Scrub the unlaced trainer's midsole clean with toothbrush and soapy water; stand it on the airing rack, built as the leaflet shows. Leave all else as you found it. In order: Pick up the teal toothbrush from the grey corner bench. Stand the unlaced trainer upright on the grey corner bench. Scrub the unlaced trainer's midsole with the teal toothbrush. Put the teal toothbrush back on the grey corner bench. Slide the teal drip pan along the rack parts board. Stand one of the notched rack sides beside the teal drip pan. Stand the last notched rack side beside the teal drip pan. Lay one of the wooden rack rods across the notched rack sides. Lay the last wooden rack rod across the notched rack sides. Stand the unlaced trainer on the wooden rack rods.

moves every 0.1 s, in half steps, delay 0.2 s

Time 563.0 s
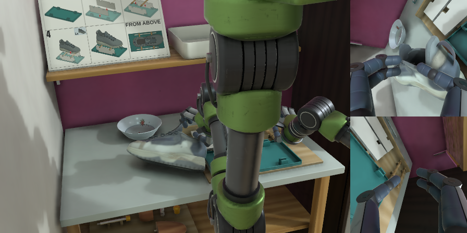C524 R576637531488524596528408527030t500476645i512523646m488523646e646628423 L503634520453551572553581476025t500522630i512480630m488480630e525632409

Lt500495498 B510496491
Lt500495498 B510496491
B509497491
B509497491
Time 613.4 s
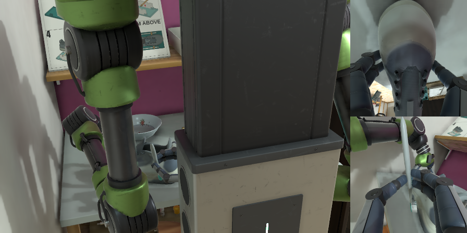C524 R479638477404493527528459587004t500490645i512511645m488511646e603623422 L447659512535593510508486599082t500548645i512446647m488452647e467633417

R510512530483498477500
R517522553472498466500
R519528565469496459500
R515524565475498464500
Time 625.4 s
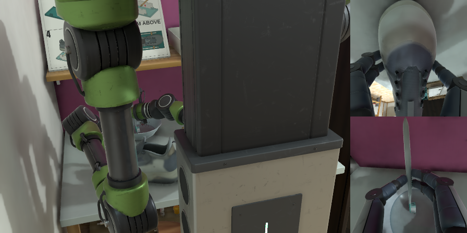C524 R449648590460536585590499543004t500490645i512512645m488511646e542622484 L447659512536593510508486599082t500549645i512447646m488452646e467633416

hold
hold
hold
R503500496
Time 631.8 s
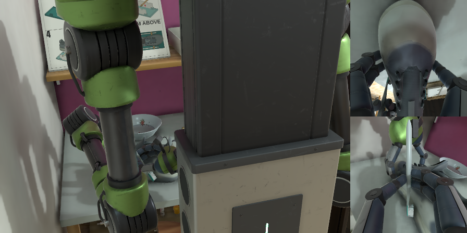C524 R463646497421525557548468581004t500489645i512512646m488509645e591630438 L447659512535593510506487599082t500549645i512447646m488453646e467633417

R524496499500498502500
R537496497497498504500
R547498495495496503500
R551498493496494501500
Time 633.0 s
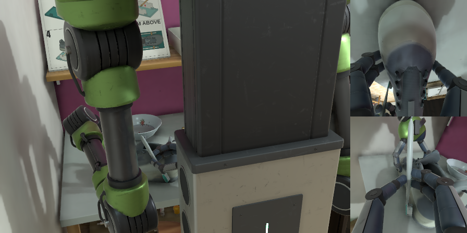C524 R476646495411525538530471591004t500489645i512512646m488509645e591628428 L447659512536593510506486599082t500549645i512447646m488453646e467633416

R456496508502530500500
R448498509504518501500
R448498509504508501500
R450500509504504499500
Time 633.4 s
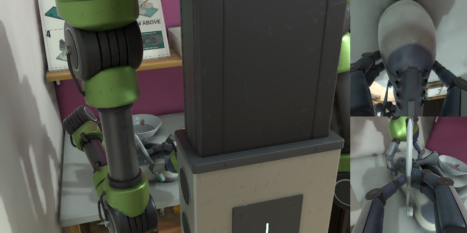C524 R472645496419526552545470584004t500489645i512512646m488509645e595628432 L447659512535593510506486599082t500549645i512447646m488453646e467633416

R461500507504500499500
R471500504504500499500
R488500502
R506498501
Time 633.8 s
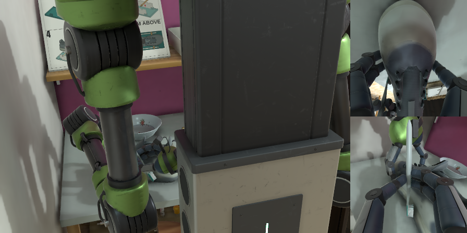C524 R463646497421525556548468582004t500489645i512512646m488509645e591630438 L447659512535593510506487599082t500549645i512447646m488453646e467633417

R522496499498498502500t500521489m500489495
R537496497495498503500
R547498495495496503500
R554500491498494502500
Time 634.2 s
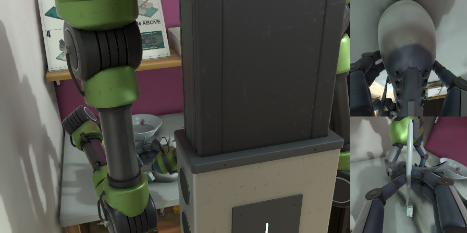C524 R464645497421525556548468582004t500489645i512512646m488509645e591630438 L447659512536593510507486599082t500549645i512447646m488453646e467633417

R554500491498482502500
R550500491500470500500
R542498492500462502500
R531498492502464502500
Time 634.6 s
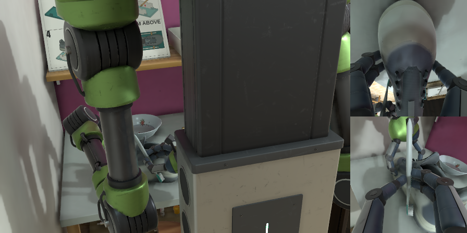C524 R472646496418526551544471585004t500490645i512512646m488509645e595628432 L447659512536593510506486599082t500549645i512447646m488453646e467633417

R512498498502484502500
R494498501502508500500
R475498505500528498500
R465498507500538500500
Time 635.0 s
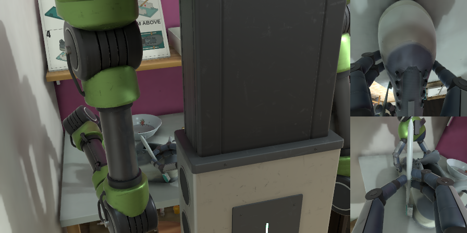C524 R476645495411525538530471591004t500490645i512512646m488509645e591628428 L447659512536593510506486599082t500549645i512447646m488453646e467633416

R456498508502532500500
R450498509
R448498509504508501500
R452500509506502499500
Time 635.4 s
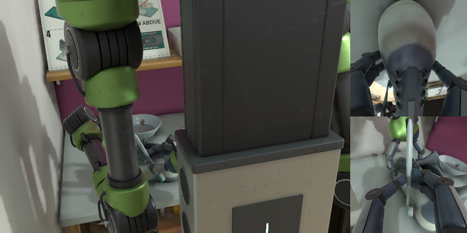C524 R471645496420526554546470583004t500490645i512512646m488509645e595628432 L447659512535593510506486599082t500549645i512447646m488453646e467633417

R461500507
R471500506
R488500502
R506498501i500482492m500490496
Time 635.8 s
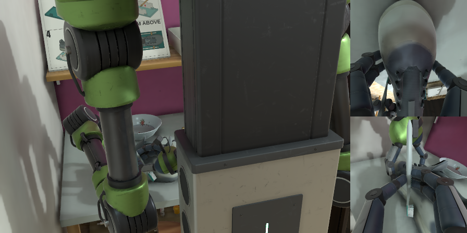C524 R463646497421525556548468581004t500490645i512512646m488509645e591630438 L447659512535593510506487599082t500549645i512447646m488453646e467633417

R522498499498498502500
R537498497
R547498495496498501500
R553498493498494502500
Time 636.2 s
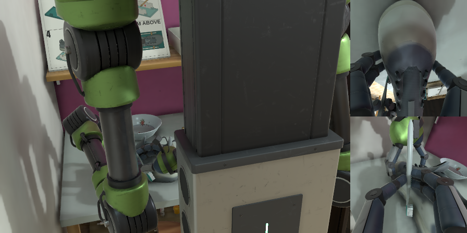C524 R464645497421525556548469582004t500490645i512512646m488509645e591630438 L447659512536593510507486599082t500549645i512447646m488453646e467633417

R553500493498482502500
R550500491500470502500
R542500492500462500500
R534498491500460500500
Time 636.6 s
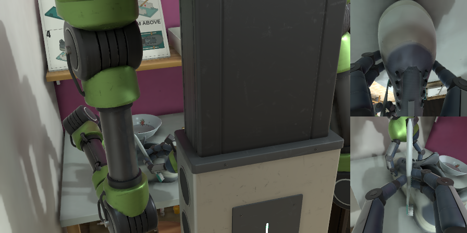C524 R472645496418525551544470585004t500490645i512512646m488509645e595628433 L447659512536593510506486599082t500549645i512447646m488453646e467633417

R523496483502470502500
R516494474502484502500
R511494465
R509492463
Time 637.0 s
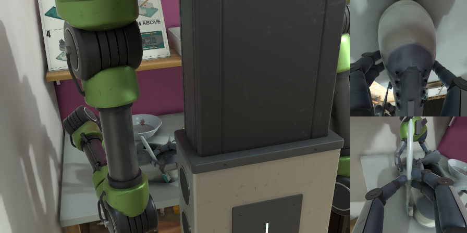C524 R477645494409525534527471592004t500490645i512512646m488510645e591628428 L447659512536593510507486599082t500549645i512447646m488453646e467633416

R507490463507496507500m500487495
R504486460514494516500
R502480454522492527500
R502472446528490534500
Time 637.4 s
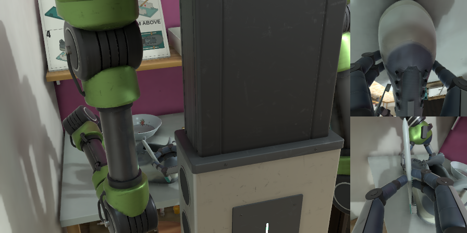C524 R478644488408522533525469592004t500491645i512512646m488512646e594626425 L447659512536593510508486599082t500549645i512447646m488453646e467633417

R501474448528490534500
R502478456522492529500
R502486472514496518500
R500492486507498509500
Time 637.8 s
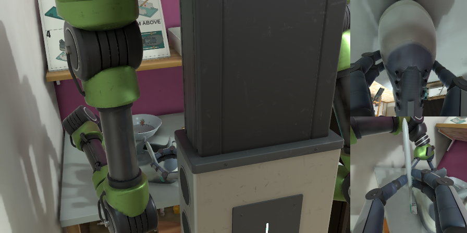C524 R478639480404501530527461588004t500491645i512512646m488512646e601624423 L447659512535593510508486599082t500549645i512447646m488453646e467633417

hold
hold
hold
R499508510495504489500
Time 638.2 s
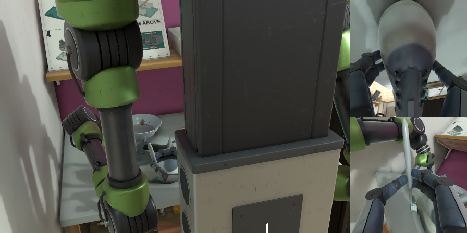C524 R478638477404494528528459587004t500491645i512512646m488512646e603623423 L447659512536593510508486599082t500549645i512447646m488452646e467633417

R497516522491510479500
R492526539485516466500
R491530549484520457500
R491526551485516464500
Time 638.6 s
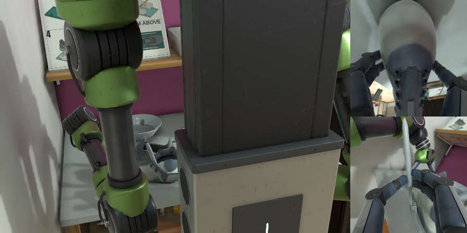C524 R478639479405499530528459587004t500491645i512512646m488512646e602623424 L447659512535593510508486599082t500549645i512447646m488453646e467633417

R494520546489512474500
R497512536
R496506526499506494500
R487502518500512498500
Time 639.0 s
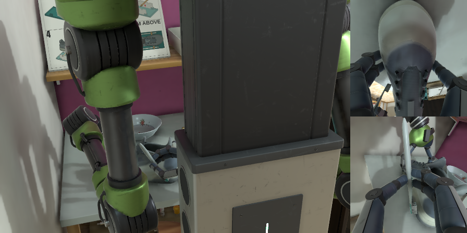C524 R476645488410522538528461588004t500491645i512512646m488512646e598626427 L447659512536593510508486599082t500549645i512447646m488452646e467633416

R475500517500522498500
R461502517500530498500
R449500515502536500500t500519490i500481490
R442498512504528501500
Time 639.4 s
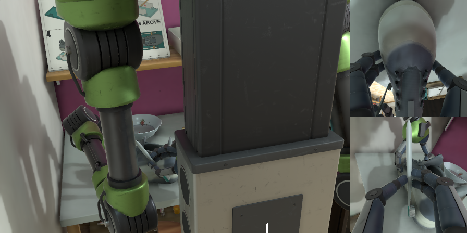C524 R474646492414524545534461586004t500491645i512513646m488511646e596627429 L447659512535593510508486599082t500549645i512447646m488453646e467633417

R442496508
R451496505506504499500
R465500503
R488500500
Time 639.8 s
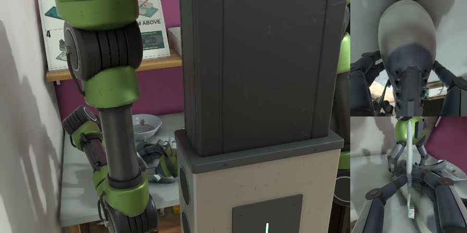C524 R465646494422524558546460579004t500491645i512512646m488511646e594629438 L447659512536593510508486599082t500549645i512447646m488452646e467633417

R508498497500500502500
R531498494498500502500
R547498493495498503500
R558500490496486501500
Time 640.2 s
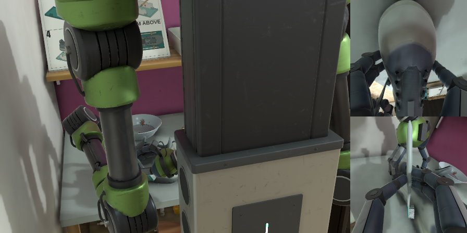C524 R463646495422523558546459579004t500491645i512513646m488511646e592630440 L447659512536593510508486599082t500549645i512447646m488453646e467633417

R560500486498472500500
R555498485500466500500
R540496489502470502500
R506498497502494500500
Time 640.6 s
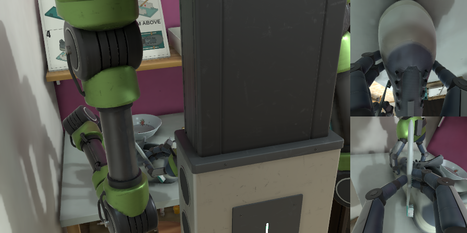C524 R472646493417524550539461584004t500490645i512513646m488510646e597628433 L447659512536593510508486599082t500549645i512447646m488453646e467633417

R475498505502520500500
R454498508502532500500 Lt500474498m500520498
R452496509502528500500
R467496505
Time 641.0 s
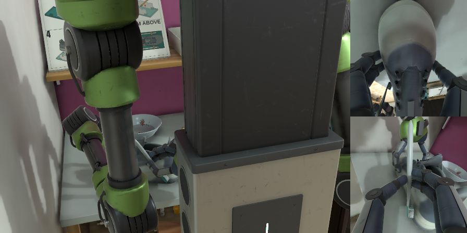C524 R472646493416524549538461584004t500491645i512513646m488510646e596627430 L447659512535593510508486599082t500549645i512447646m488452646e467633417

hold
R494498499500502500500
hold
hold
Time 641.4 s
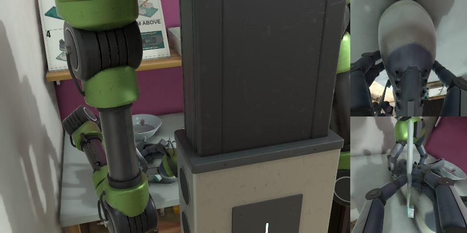C524 R467645494421524557546460580004t500491645i512513646m488510646e595628437 L447659512536593510508486599082t500549645i512447646m488452646e467633417

hold
R490500501502500500500
R478500501504500499500
R467500503506500499500
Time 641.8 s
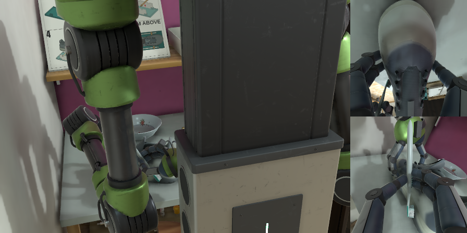C524 R467645494422524557546461580004t500491645i512513646m488510646e595629437 L447659512536593510508486599082t500549645i512447646m488452646e467633417

R467500503
R484500502
R506498499500500500500
R531498494498500502500
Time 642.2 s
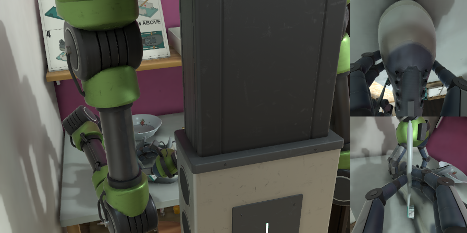C524 R462646495422523558546459579004t500491645i512513646m488510646e592630439 L447659512536593510508486599082t500549645i512447646m488452646e467633417

R548498491496496501500
R558500488496486501500
R560498486498472502500
R554498487500466500500
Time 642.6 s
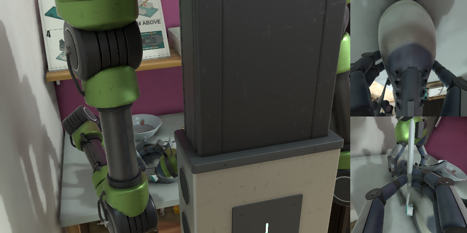C524 R467646494421524557545460580004t500490645i512513646m488510646e594629438 L447659512536593510508486599082t500549645i512447646m488452646e467633417

R540496489502468502500
R515496494502486500500
R490498501502508500500
R465500507502526498500
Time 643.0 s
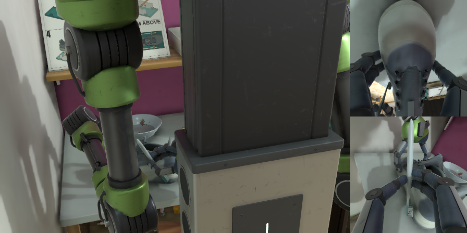C524 R475646492413524542531461587004t500490645i512513646m488510646e596627429 L447659512536593510508486599082t500549645i512447646m488452646e467633417

R450498511502534500500
R442496510502528500500
R442498508504516501500
R451498505504506499500
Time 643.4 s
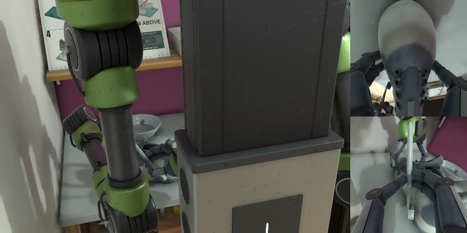C524 R469646494419524554542460582004t500490645i512513646m488510646e596628433 L447659512535593510508486599082t500549645i512447646m488452646e467633417

R463500503504500499500
R477498493
R486496482
R493496475
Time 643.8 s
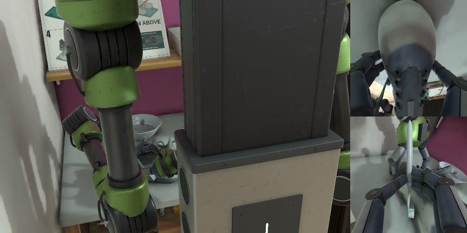C524 R461646495422523558546459579004t500491645i512513646m488511646e592630440 L447659512536593510508486599082t500549645i512447646m488452646e467633417

R498494471502498500500
R510492471503494505500t500518491i500481491m500485493
R525490469507486511500
R545484464507476519500
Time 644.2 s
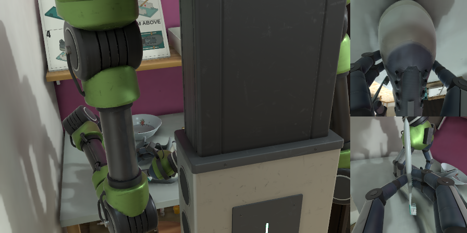C524 R460645491421523557545458579004t500491645i512512645m488511646e592630441 L447659512536593510508486599082t500549645i512447646m488452646e467633417

R560480458511468526500
R569476453512464530500
R569474453514462530500
R562476458512466528500
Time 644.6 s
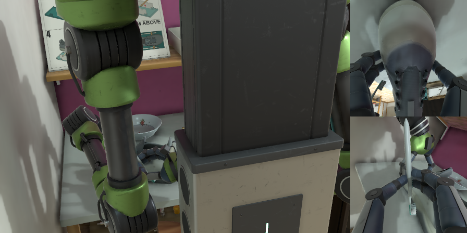C524 R467643485412512546538459583004t500491645i512512645m488511646e599627436 L447659512536593510508486599082t500549645i512447646m488452646e467633417

R549478467511474524500
R529486478506484517500
R514492490
hold
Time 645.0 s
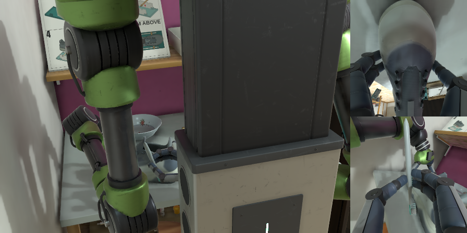C524 R477639478405496530529459586004t500491645i512512645m488511646e603623425 L447659512536593510508486599082t500549645i512447646m488452646e467633417

hold
hold
L500500498t500478498i500515500m500515499
Lt500483500i500512501m500513500
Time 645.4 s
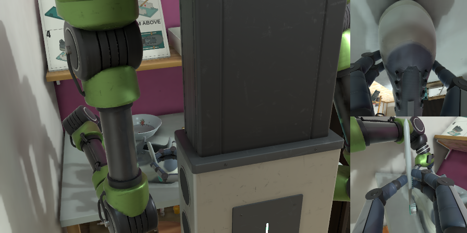C524 R478638477404493528528459587004t500491645i512512645m488511646e603623423 L447659512536593510508486599082t500549645i512447646m488452646e467633417

Lt500496504i500503503m500502503
Lt500513503i500489502m500486502
Lt500524500i500484501m500480501
Li500486499
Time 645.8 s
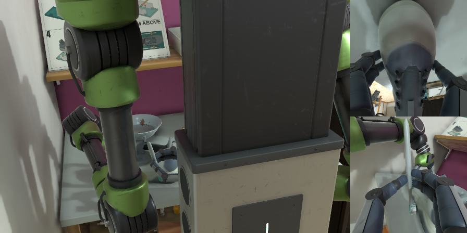C524 R478638477404493528528459587004t500491645i512512645m488511646e603623423 L447658512535593510508486599085t500550647i512445648m488451648e467633417

Lt500513497i500490498m500489498
Lt500506498i500494498m500492498
Lt500503499i500496499
L500496498t500497499i500504499m500503499
